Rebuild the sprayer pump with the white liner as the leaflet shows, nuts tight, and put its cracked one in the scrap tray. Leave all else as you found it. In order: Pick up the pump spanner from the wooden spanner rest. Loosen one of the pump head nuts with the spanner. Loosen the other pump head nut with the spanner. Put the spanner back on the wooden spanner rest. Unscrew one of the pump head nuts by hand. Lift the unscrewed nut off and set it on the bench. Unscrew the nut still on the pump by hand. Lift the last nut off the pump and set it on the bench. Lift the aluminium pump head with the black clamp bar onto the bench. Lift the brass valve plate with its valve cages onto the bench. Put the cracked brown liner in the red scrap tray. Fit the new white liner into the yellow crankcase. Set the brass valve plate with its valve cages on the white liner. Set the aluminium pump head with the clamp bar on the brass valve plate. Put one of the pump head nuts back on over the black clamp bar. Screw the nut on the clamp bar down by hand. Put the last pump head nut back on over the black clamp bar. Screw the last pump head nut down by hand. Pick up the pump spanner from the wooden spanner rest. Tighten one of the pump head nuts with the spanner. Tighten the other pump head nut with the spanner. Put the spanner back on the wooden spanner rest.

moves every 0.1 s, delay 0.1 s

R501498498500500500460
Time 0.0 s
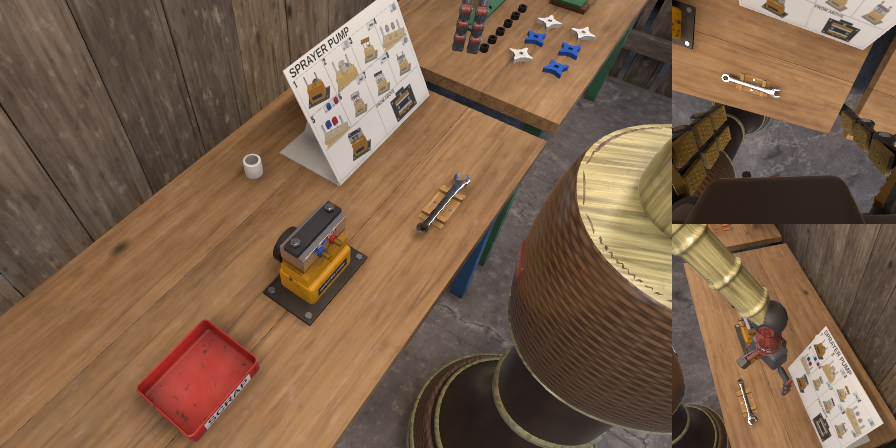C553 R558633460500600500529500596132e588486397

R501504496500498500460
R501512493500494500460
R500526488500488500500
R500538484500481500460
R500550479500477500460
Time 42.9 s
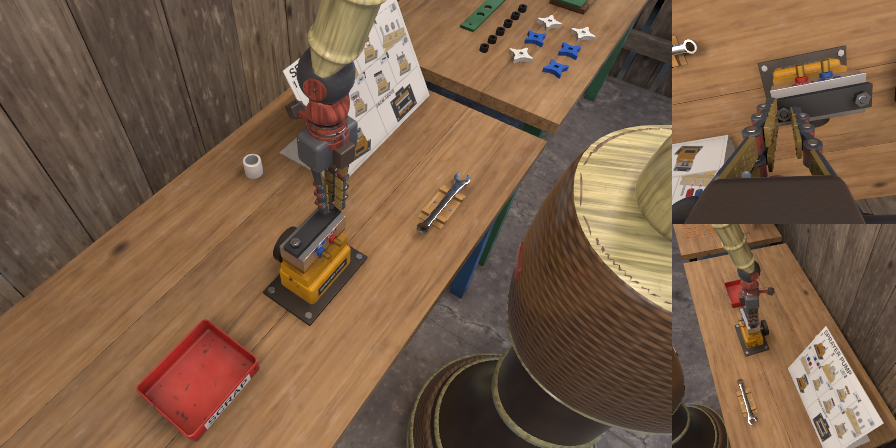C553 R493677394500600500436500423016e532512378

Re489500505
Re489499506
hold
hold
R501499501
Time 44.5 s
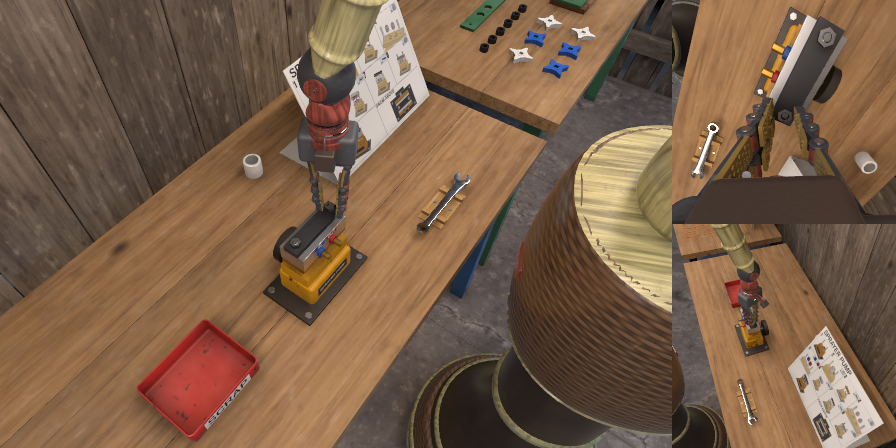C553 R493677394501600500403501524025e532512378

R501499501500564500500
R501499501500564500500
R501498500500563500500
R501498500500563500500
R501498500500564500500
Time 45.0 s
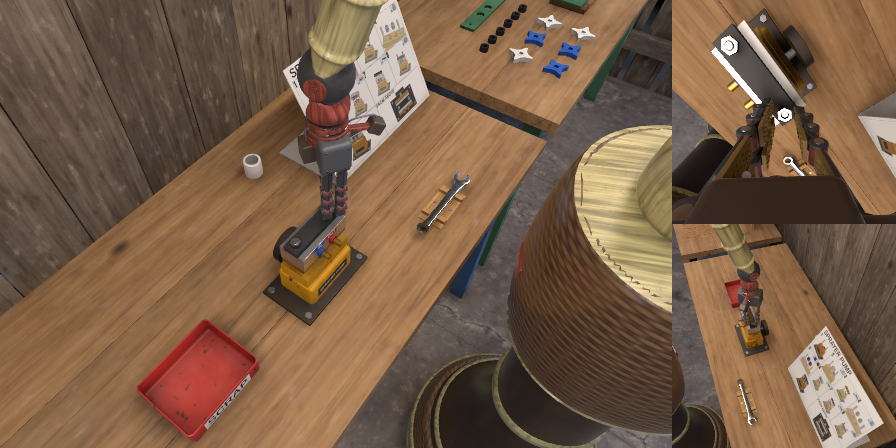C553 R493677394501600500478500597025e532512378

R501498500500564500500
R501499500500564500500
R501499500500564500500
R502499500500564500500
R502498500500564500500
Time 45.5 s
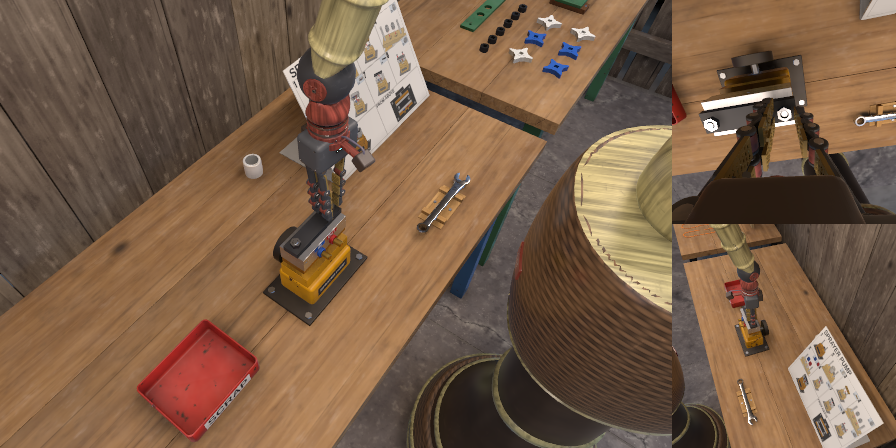C553 R493677394501600500577500564025e533512378

R502498500500564500500
R501498500500564500500
R501499500500563500500
R501499500500563500500
R502499500500564500500
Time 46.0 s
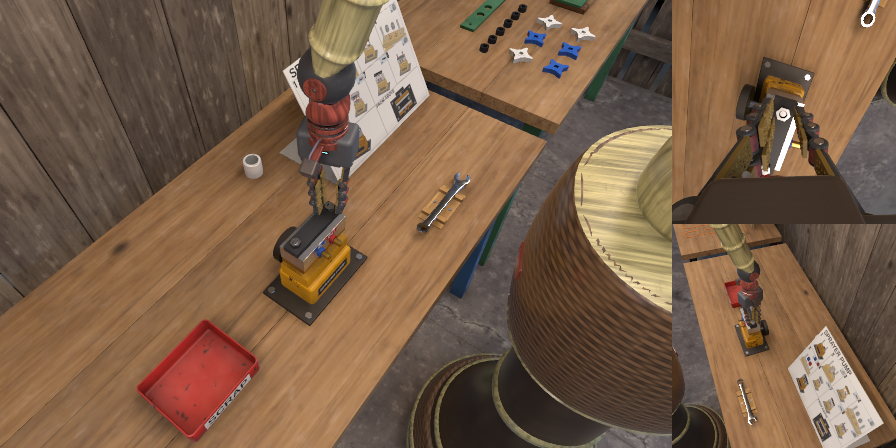C553 R493677394501600500587499451025e533512378

R501498500500560500487
R501498500500540500500
R501498500500518500500
hold
R501499500500501501500
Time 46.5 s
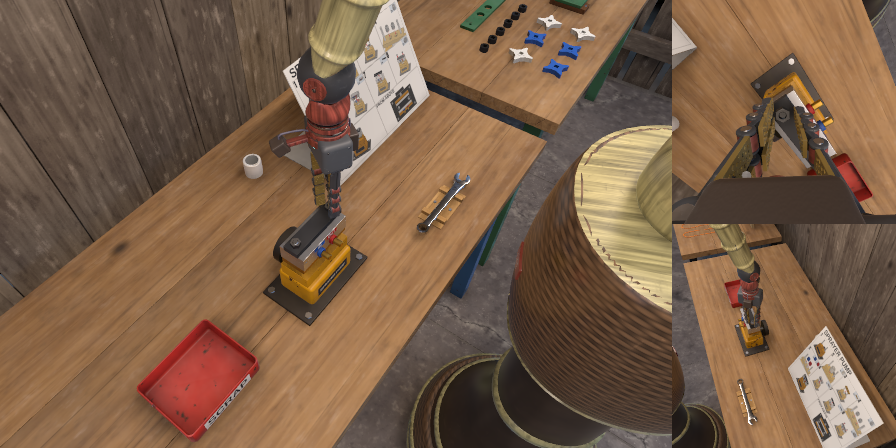C553 R493677394501600499536499407025e533512378

hold
R502498499500496500500
R502498499500475500500
R502498499500452500493
R502498499500439500504
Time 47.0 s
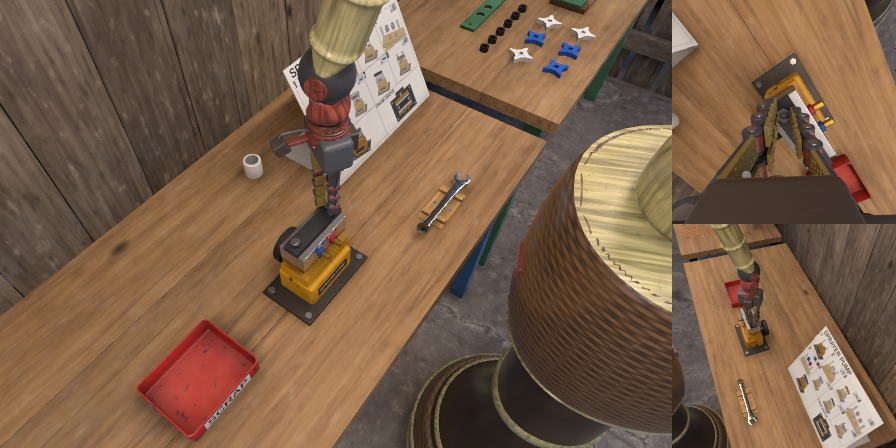C553 R493677394500600500545500411017e533512378

R502498499500436500500
R502498499500435500500
R502498499500435500500
R502498499500435500500
R502498499500436500500
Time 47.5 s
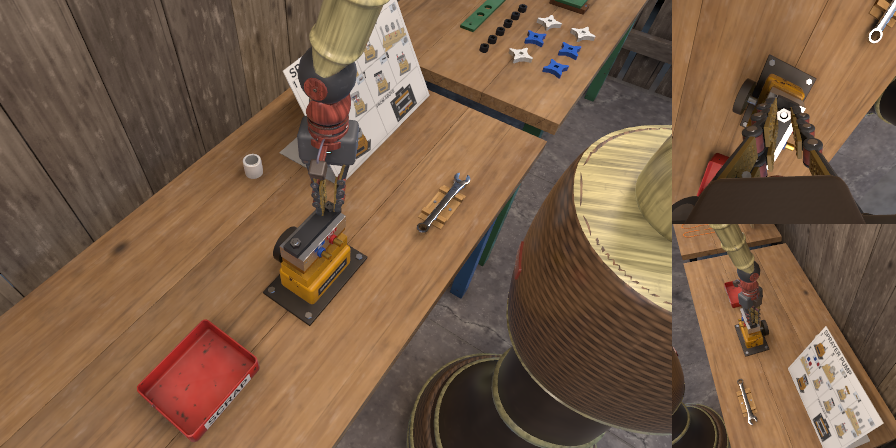C553 R493677394500600500600500497016e533512378

R502498499500435500500
R502498499500435500500
R502498499500435500500
R502498499500435500500
R502498499500435500500
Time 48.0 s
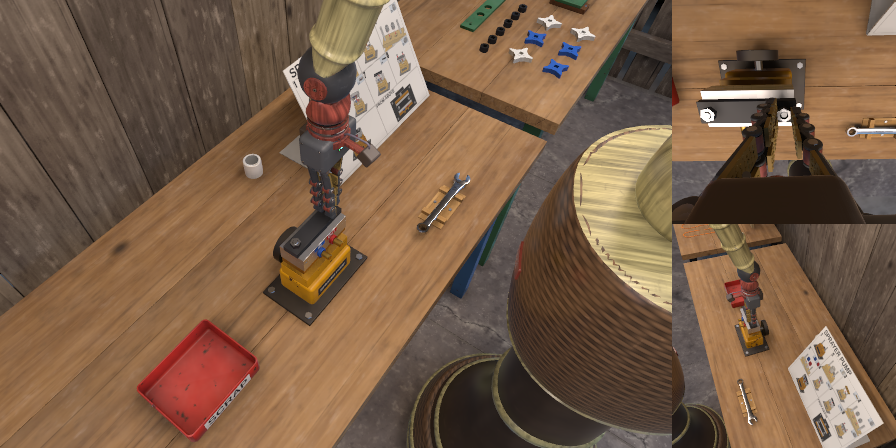C553 R493677394500600500548500588016e534512378

R502498499500435500500
R502498499500436500500
R502498499500436500500
R502498499500435500500
R502498499500435500500
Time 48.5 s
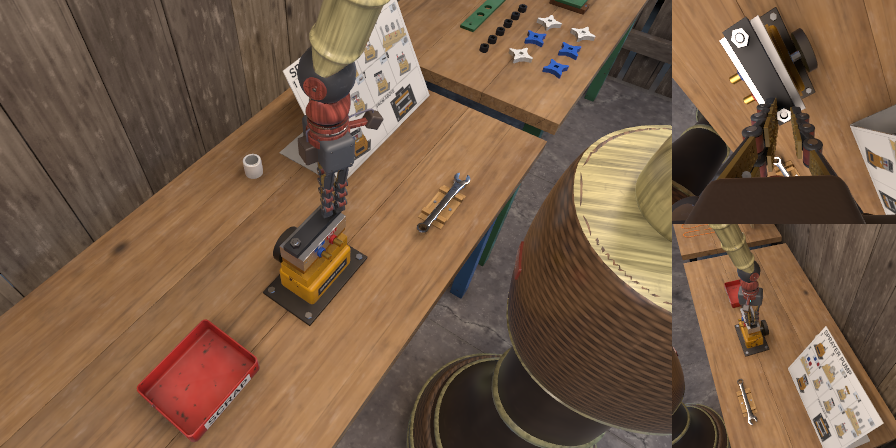C553 R493677394500600499444501583016e534512378

R502498499500435500500
R502498499500435500500
R502498499500435500500
R502498499500435501500
R502498499500435501500
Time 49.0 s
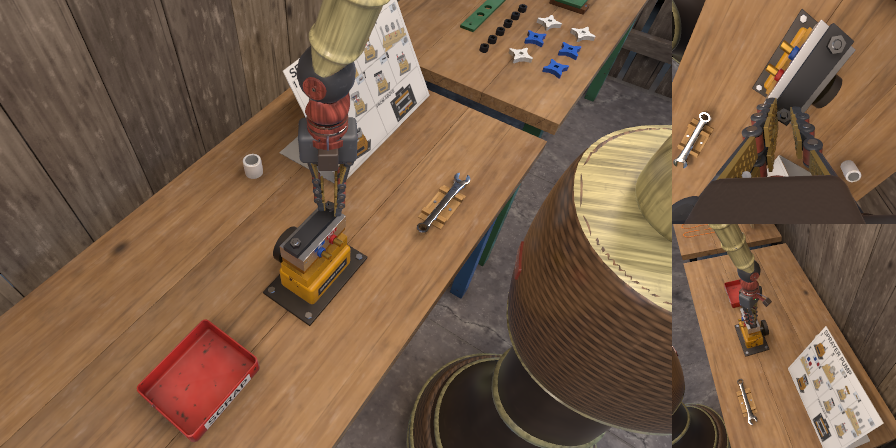C553 R493677394501600500401501487016e534513378

R502498499500439500510
R502498499500459500508
R502498499500481500500
hold
hold
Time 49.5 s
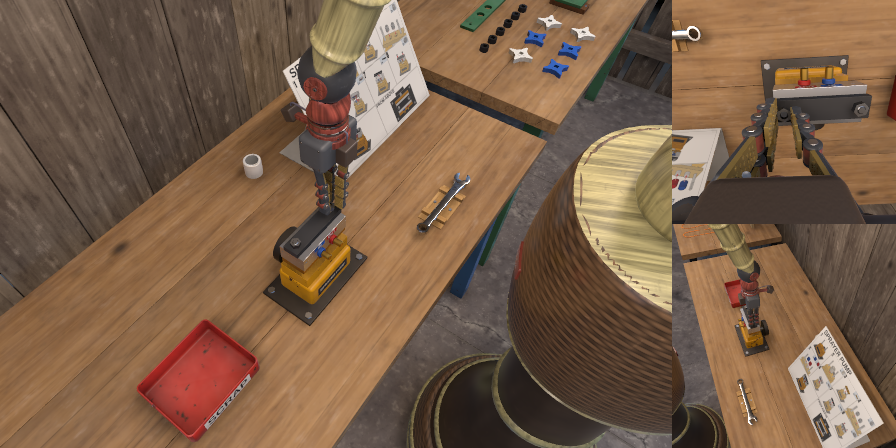C553 R493677394500600500441500420016e534512378

hold
hold
R500499501
hold
hold
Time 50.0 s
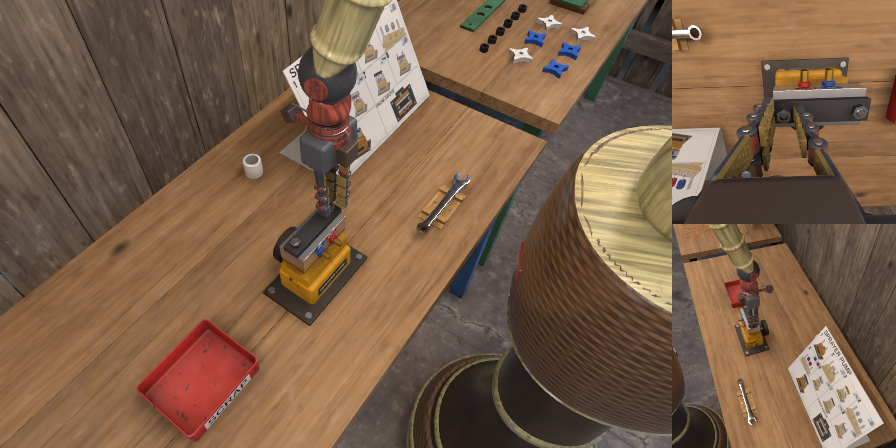C553 R493677394500600500441500419024e534513378

hold
hold
R501498500500523500500
R501498500500546500500
R501498500500559500500
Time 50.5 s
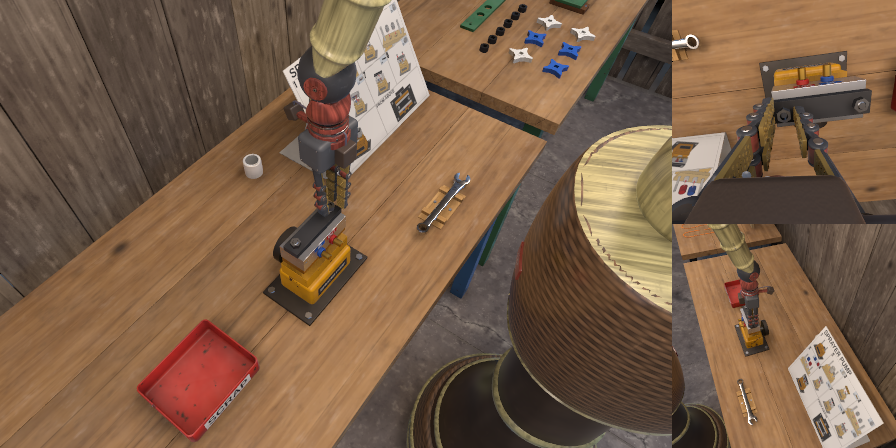C553 R493677394500600500427500432024e534513378

R501499500500560500500
R501499500500561500500
R501499500500561500500
R501498500500560500500
R501498500500560500500
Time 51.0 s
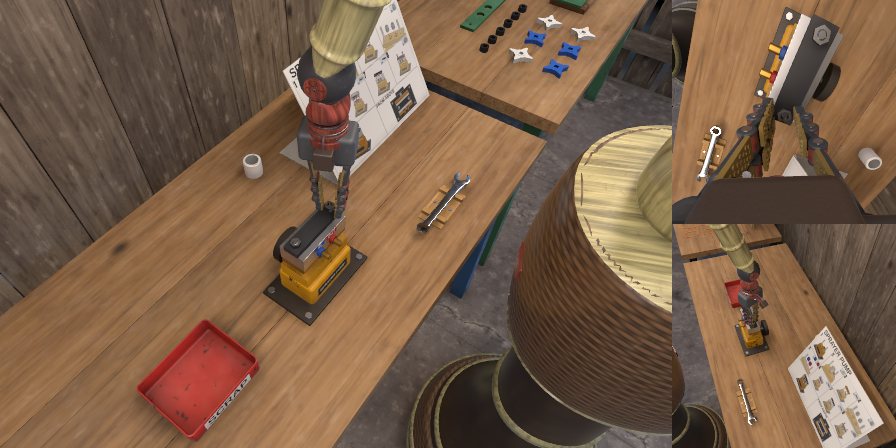C553 R493677394500600500404500529024e534513377

R502498500500561500500
R502499500500561500500
R501499500500561500500
R501499500500560500500
R501498500500560500500
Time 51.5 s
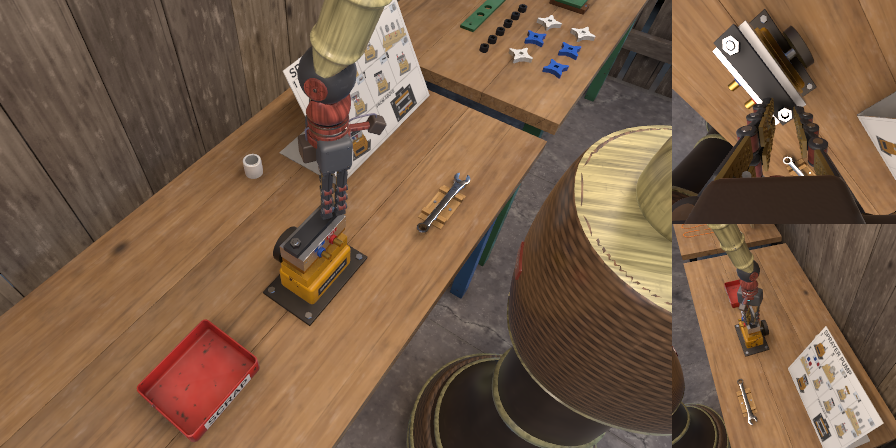C553 R493677394500600500477500597024e535513377

R502498500500560500500
R501498500500561500500
R502499500500561500500
R501499500500561500500
R502499500499560500500
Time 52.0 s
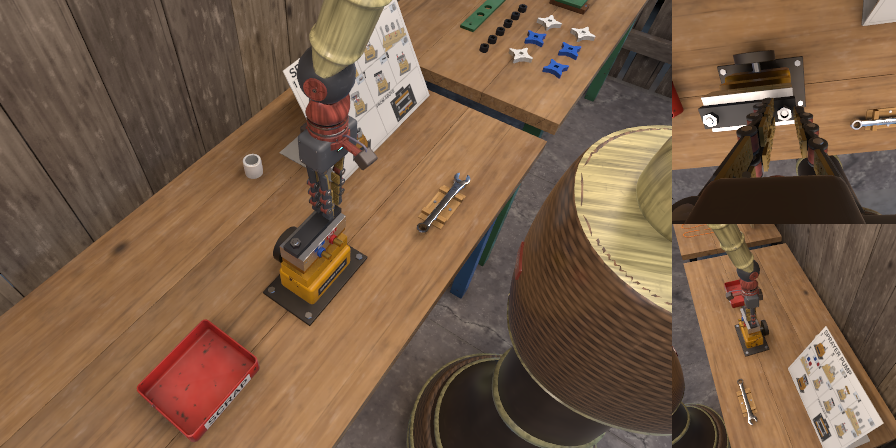C553 R493677394501600500579499561024e535513377

R501498500500560501500
R502498500500557500488
R501498500500539500500
R501499500500518500500
R501499500
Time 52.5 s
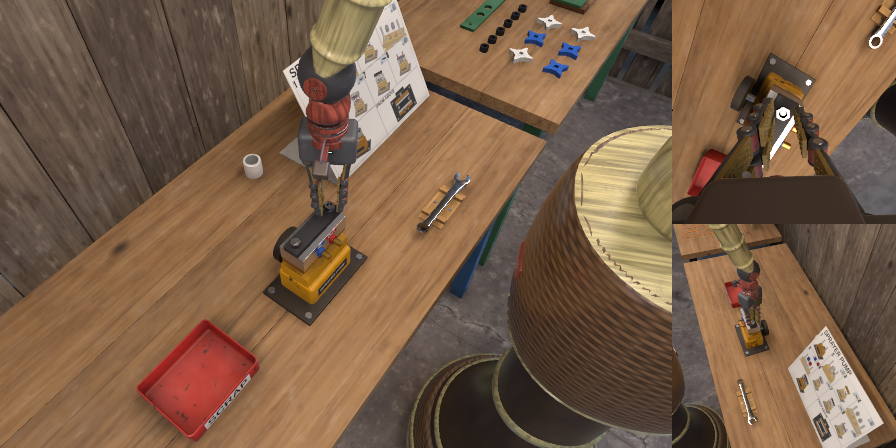C553 R493677394500600500599500490024e535513377

hold
hold
R502498500500496500493
R502498500500478500500
R502498500500457500500
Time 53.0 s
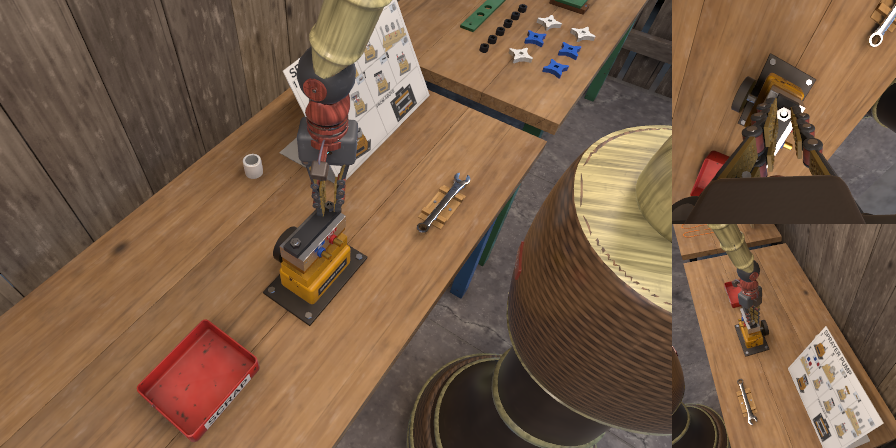C553 R493677394500600500600500499016e535513377

R502498500500444500500
R502498500500442500500
R501498500500442500500
R501498500500442500500
R501498500500442500500
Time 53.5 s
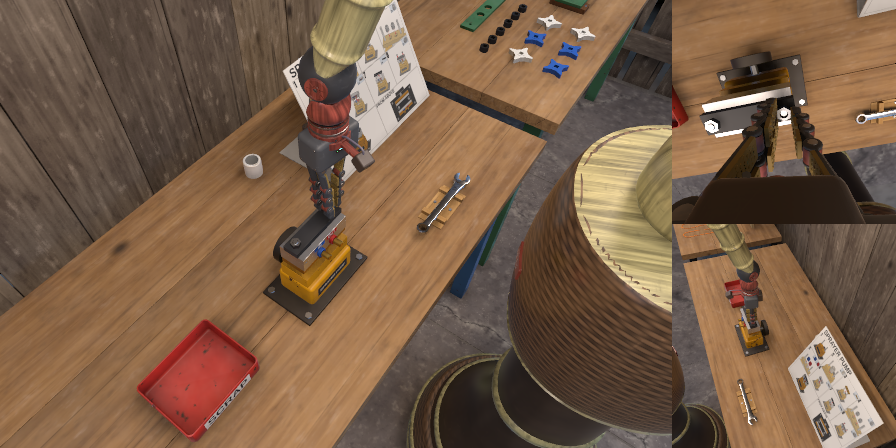C553 R493677394500600500564500577016e535513377

R501498500500442500500
R501497499500442500500
R501497499500442500500
R501497499500442500500
R501497499500441500500
